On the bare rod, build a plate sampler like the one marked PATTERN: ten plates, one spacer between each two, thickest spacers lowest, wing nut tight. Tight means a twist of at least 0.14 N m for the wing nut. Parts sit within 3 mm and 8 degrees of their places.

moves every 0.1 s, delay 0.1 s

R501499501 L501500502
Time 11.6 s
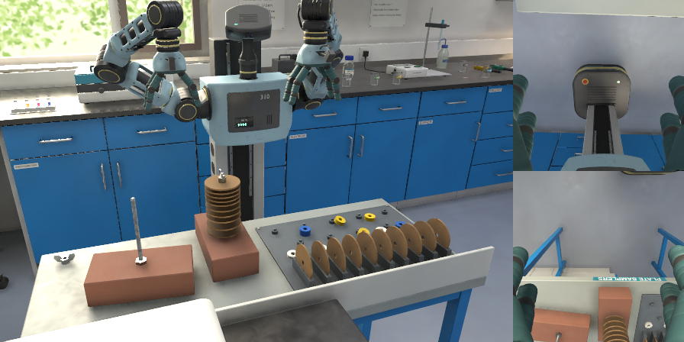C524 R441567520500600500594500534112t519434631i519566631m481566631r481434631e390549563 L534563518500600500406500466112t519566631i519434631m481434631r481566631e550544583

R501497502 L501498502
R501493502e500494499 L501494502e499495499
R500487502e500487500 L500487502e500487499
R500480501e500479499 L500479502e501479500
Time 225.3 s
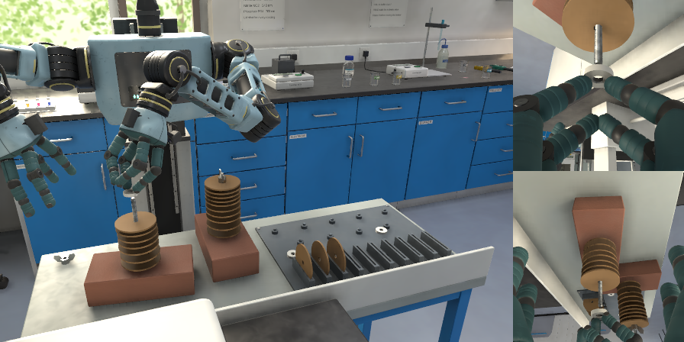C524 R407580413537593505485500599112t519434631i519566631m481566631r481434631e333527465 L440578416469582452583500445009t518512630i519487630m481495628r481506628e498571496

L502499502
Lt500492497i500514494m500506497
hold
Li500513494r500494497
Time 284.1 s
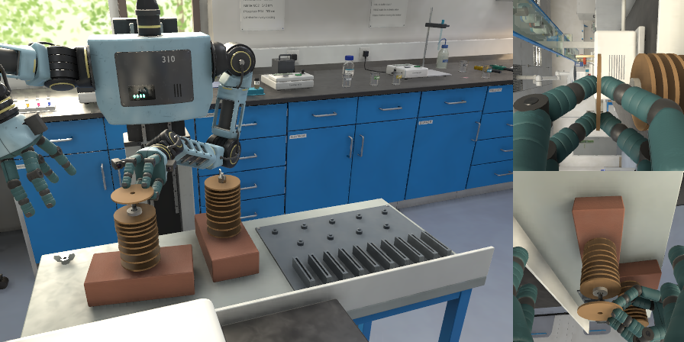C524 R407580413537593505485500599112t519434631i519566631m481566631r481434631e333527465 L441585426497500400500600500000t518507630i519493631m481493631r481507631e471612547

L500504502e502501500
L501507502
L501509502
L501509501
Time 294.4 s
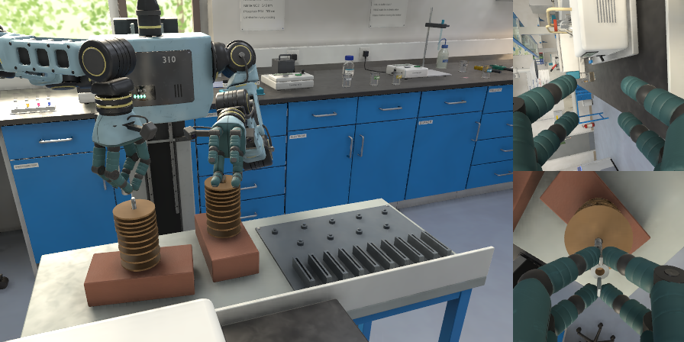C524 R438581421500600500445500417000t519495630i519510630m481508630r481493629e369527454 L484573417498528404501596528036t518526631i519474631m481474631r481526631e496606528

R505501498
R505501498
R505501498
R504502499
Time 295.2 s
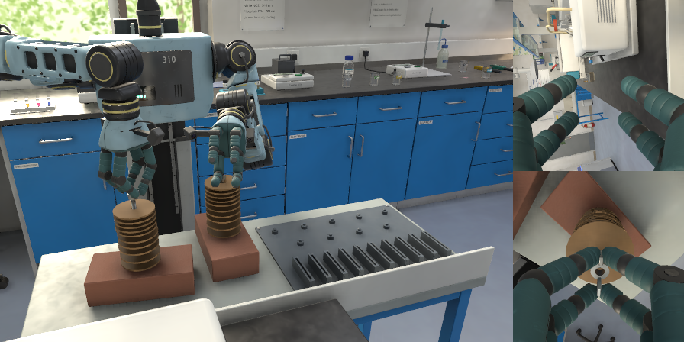C524 R441582419500600500445500417000t519495630i519510630m481508630r481493629e372528454 L484573417498528404501596528036t518526631i519474631m481474631r481526631e496606528

R500505501
R500506501
R500506501
R499506501
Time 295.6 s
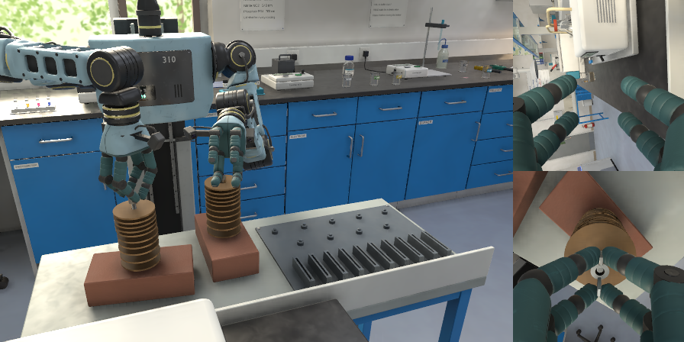C524 R441585419500600500445500417000t519495630i519510630m481508630r481493629e372529453 L484573417498528404501596528036t518526631i519474631m481474631r481526631e496606528

R499505501
hold
hold
R500501501500512500500
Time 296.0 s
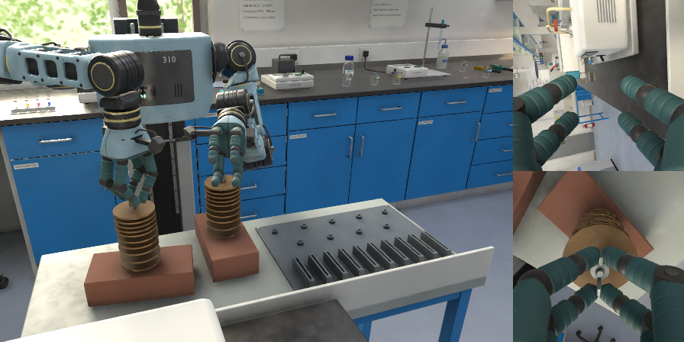C524 R441586419500600500445500417000t519495630i519510630m481508630r481493629e372530453 L484572417498528404501596528036t518526631i519474631m481474631r481526631e496606528

R500501501500526500500
R500501501500545500500t500510495r500510496
R500501501500559500500
R501501501500568500500
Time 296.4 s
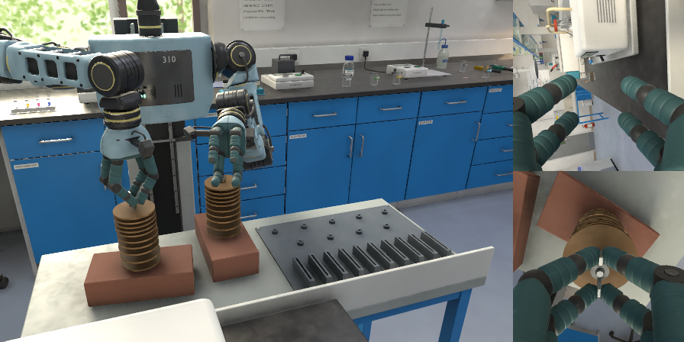C524 R441586419500600500414500449000t519495630i519510630m481508630r481493630e373529453 L484573417498528404501596528036t518526631i519474631m481474631r481526631e496606528

R501501501500571500500e504493502
R501501501500572499500
R501501501500572499500
R501501501500573500500
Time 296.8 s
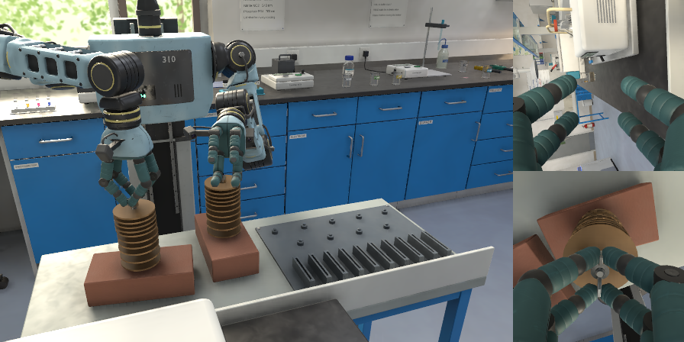C524 R441586419501600500402501522000t519495630i519510630m481508630r481493630e373527454 L484572417498528404501596528036t518526631i519474631m481474631r481526631e496606528

R500501500500572500500
R500501500500572500500
R500501500500572500500e505492503
R500501500501573500500
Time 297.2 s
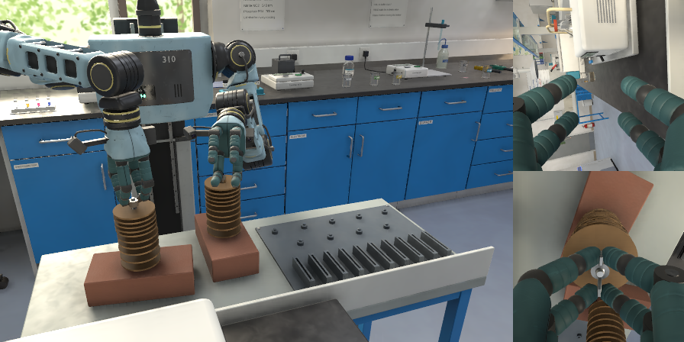C524 R441586419501600499454501589000t519495630i519510630m481508630r481493630e373525454 L484572417498528404501596528036t518526631i519474631m481474631r481526631e496606528

R500501500501571500500
R500501500500565500500
R500501500500555500500
R500501501500536500500
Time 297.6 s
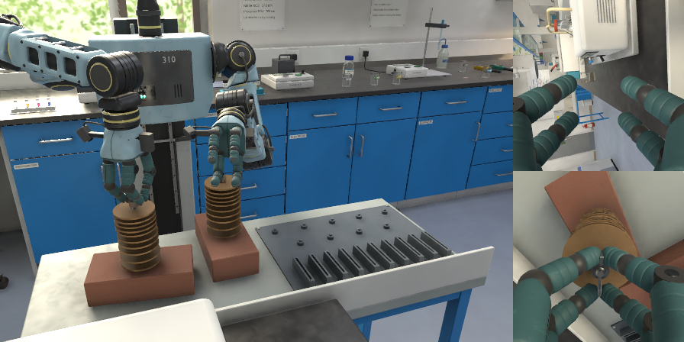C524 R441586418500600500534500594000t519495630i519510630m481508630r481493630e374522455 L484572417498528404501596528036t518526631i519474631m481474631r481526631e496606528

R501501500500518500500
hold
hold
hold
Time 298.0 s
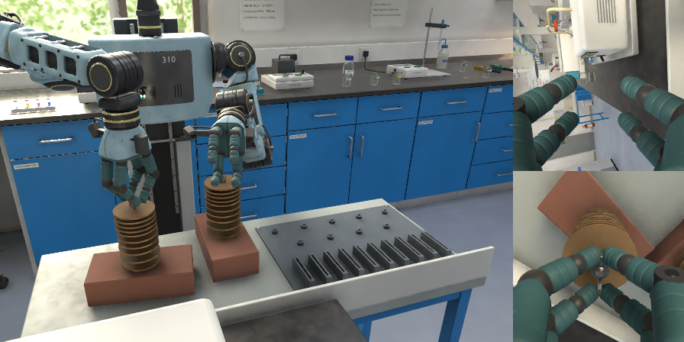C524 R441586418500600500555500584000t519495630i519510630m481508630r481493630e375521456 L484572417498528404501596528036t518526631i519474631m481474631r481526631e496606528

R501501501t500507497i500487494m500492497r500507497
R501500502t500502499i500496498m500497499r500502499
R500499502t500499500i500501500m500501500r500499500
R500498502500498500500t500497500i500503500m500503500r500497500
R500493502500489500500t500496500i500505500m500505500r500496500
R500489502500476500500
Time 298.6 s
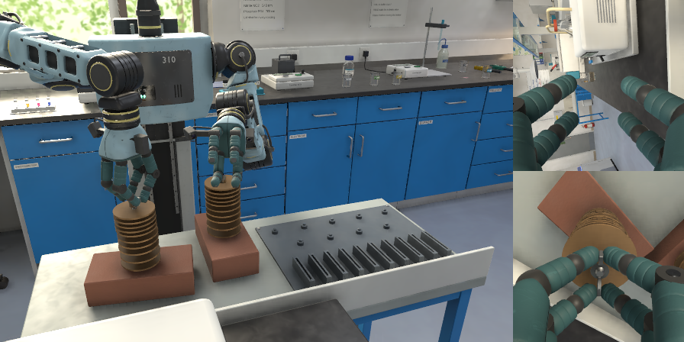C524 R441586418500600500554500584002t519493631i519511630m481509630r481491630e374521456 L484573417498528404501596528036t518526631i519474631m481474631r481526631e496606528

R500488502500459500500i500501500m500501500
R500491502500445500500i500498500m500499500
R500495501500437500500t500497500
R500497501500435500500t500497500i500499500m500501500e500505498
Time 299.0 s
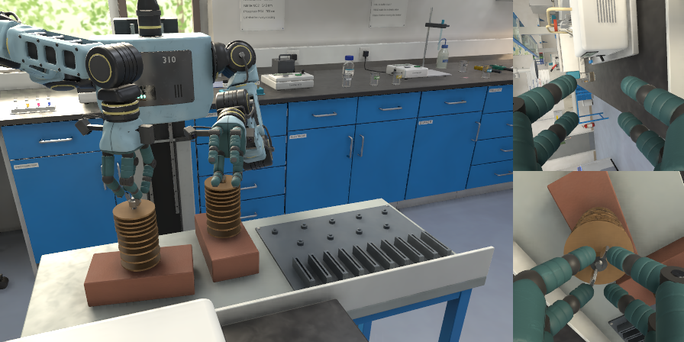C524 R441583419500600500515500599008t519490631i519514630m481512630r481488630e374522456 L484572417498528404501596528036t518526631i519474631m481474631r481526631e496606528

R500499501499434500500t500497501i500501501m500502501r500499501
R500499501499434500500t500498500r500498501
R500500501499434500500
R499499501500434500500t500499500
